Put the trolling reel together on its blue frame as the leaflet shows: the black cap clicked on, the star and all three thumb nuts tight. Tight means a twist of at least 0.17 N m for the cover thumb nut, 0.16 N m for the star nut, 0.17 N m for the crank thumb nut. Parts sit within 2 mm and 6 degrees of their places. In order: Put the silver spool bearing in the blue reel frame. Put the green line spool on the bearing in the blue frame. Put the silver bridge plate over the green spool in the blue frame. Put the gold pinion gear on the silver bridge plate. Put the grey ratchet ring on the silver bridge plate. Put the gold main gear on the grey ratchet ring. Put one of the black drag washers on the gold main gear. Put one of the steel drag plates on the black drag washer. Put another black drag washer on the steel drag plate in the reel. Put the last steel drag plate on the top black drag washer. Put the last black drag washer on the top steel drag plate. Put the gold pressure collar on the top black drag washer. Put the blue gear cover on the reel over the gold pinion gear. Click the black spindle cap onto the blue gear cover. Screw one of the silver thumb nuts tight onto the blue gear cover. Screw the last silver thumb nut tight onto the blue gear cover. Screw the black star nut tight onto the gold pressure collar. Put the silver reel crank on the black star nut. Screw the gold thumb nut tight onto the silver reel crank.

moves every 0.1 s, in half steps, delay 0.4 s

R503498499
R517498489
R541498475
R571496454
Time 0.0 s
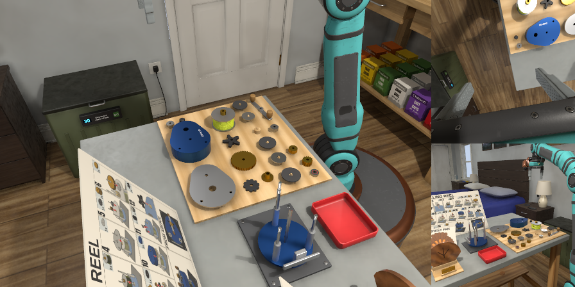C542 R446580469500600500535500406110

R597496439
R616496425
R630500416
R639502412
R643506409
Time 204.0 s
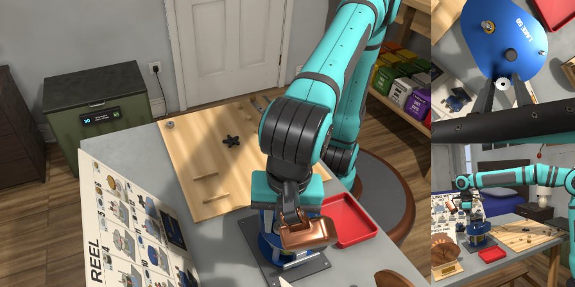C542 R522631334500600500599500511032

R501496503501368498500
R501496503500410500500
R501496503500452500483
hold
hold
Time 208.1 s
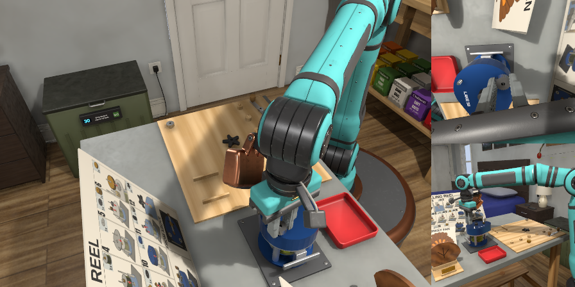C542 R522631334500600500413500450023

R501498503500502500509
hold
hold
hold
hold
R500464504499494502500
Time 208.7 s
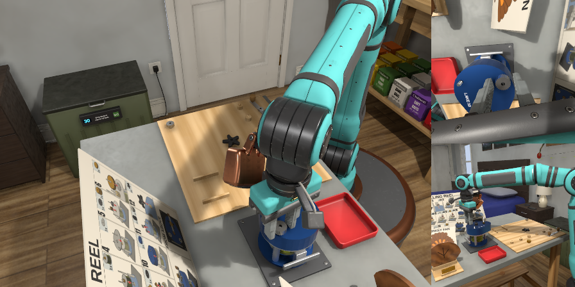C542 R522631334500600501413500451031

R495436513499482502506
R478424545499462502500
R456436581500442500500
R435460619500426500500
R422478642500416500500
R416490654500412500500
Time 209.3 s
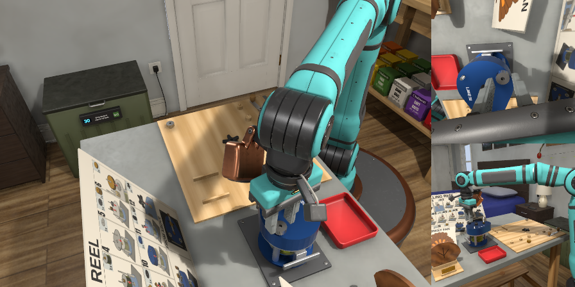C542 R521624336499600500417500445031

R413496660500410500500
R412500661500408500500
R411500663502408501500
R411502663501408503500
R411506663501408503500
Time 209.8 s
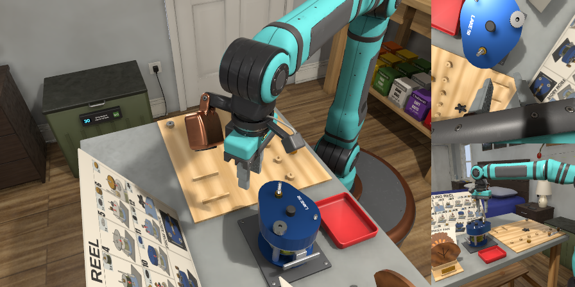C542 R505620361500600500458500409037

R411510663501408503500
R411514663502408501500
R409518662502408501500
R410524661502408501500
R411532659502408501500
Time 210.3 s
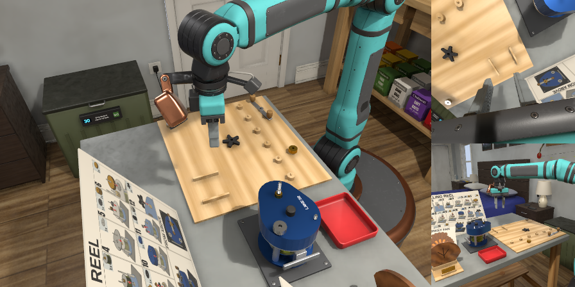C542 R487621393500600499519499402037

R414540658502408501500
R416554654502408501500
R419568647502410501500
R429584630501414503500
R442596607502422501500
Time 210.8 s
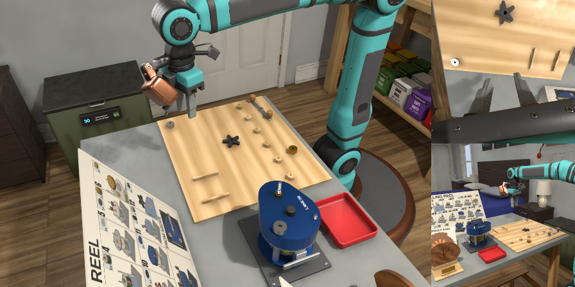C542 R469626423500600499573499432037

R459598575502440501500
R474590547502460501500
R487564525502478501500
hold
R500512504
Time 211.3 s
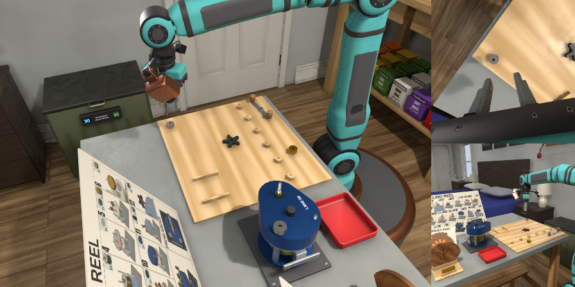C542 R456642447500600499598499481037

hold
hold
hold
R503498499
hold
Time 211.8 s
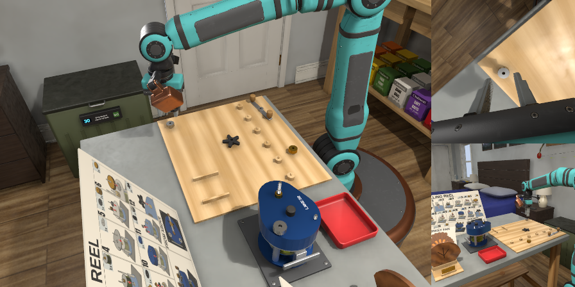C542 R454650451500600500600500491037

R504498497
hold
R504498497
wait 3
R501516498
R501532498
R501546498
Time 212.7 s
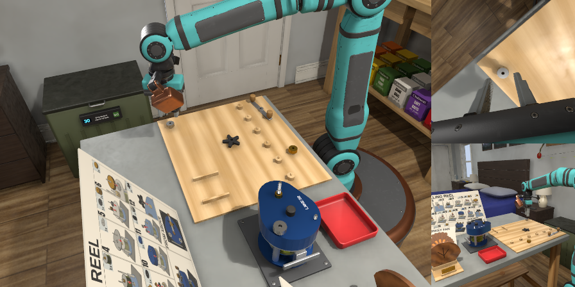C542 R454650450500600500600500491037

R502546501
R502540501
R502532501
hold
R503508499
hold
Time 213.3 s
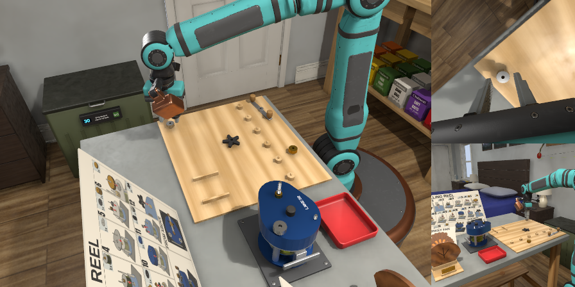C542 R454657450500600500600500491037

hold
hold
R502498501499500502477
hold
hold
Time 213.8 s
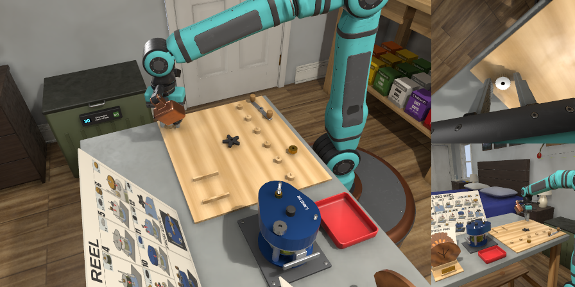C542 R454661450500600500600500491037

hold
hold
R501498498500500500491
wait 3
R502482501
R502464501
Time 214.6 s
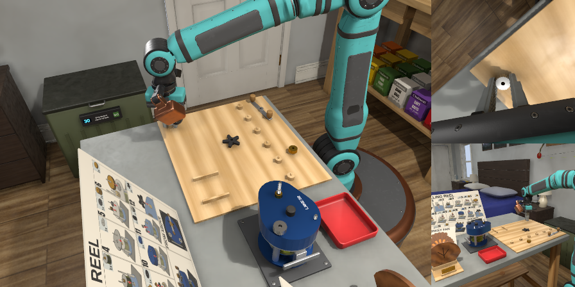C542 R454661450500600500600500491023

R502444501
R503436499
R503448499
hold
hold
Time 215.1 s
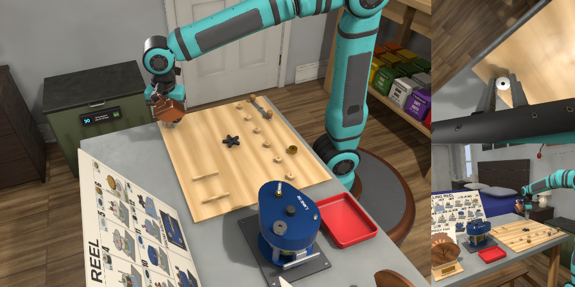C542 R454657450500600500600500491023

hold
hold
R507468495500486500500
R513436484500468500500
R532406463500448500500
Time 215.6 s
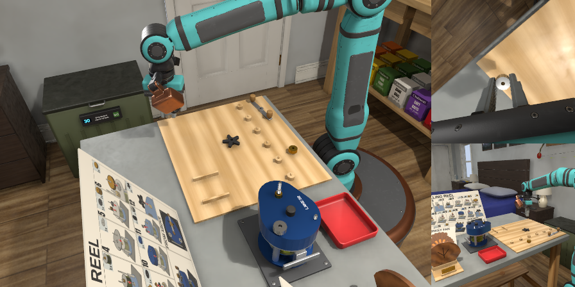C542 R454651450500600500600500491023

R550396438500434500500
R569400410500424500500
R585410389500418500500
R598426376501414498500
R605438366501412498500
R610452362499410497500
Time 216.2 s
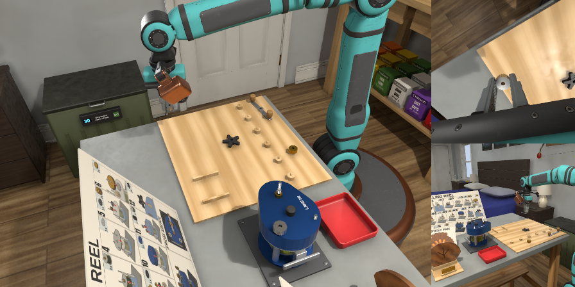C542 R459637444500600500598500519023

R611460360498410499500
R612468358498410499500
R613474356498412499500
R613478356498412499500
R613484356499410497500
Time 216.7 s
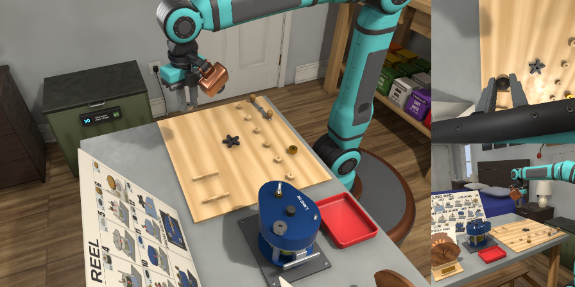C542 R478624419500600501571500570023

R613488356499410497500
R614490355499410497500
R615492356498410499500
R615494356498410499500
R615498356498410499500
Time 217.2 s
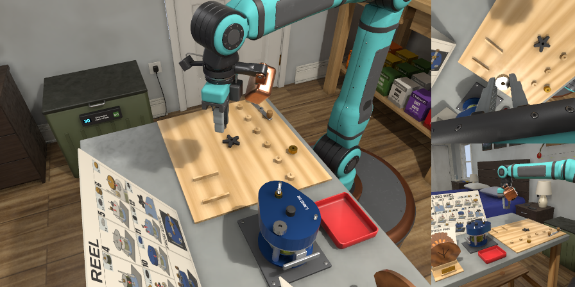C542 R500620391499600501518499598023

R613500356499412497500
R606510364499416497500
R597520377499424497500
R578534403498442499500
R557544429498462499500
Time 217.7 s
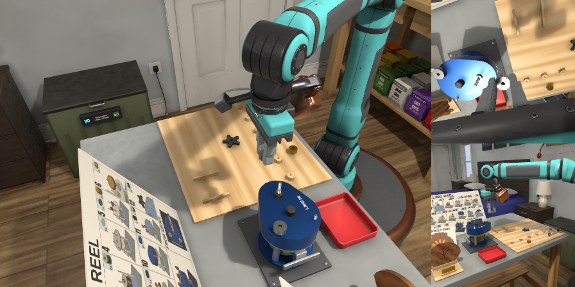C542 R522618363499600501458499591023

R536536458498480499500
hold
hold
hold
hold
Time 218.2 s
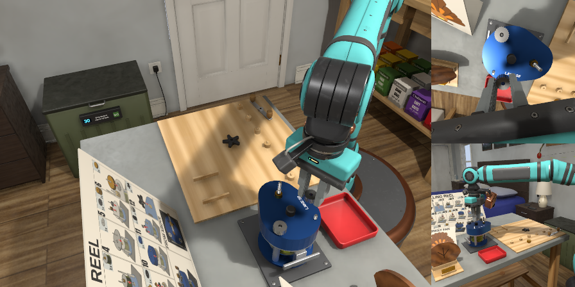C542 R538624343500600501424499566023

hold
hold
R500498504
hold
R500496504
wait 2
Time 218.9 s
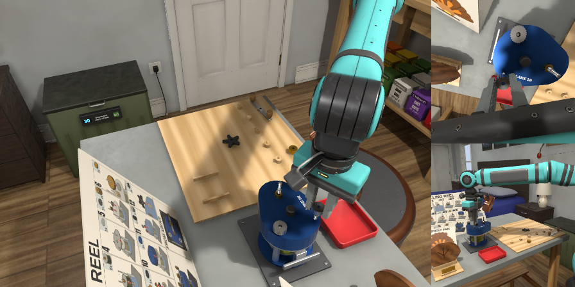C542 R540626341500600500423500564023

R501502503
R501508503
R501512503
R501514503
R501516503
R501516503
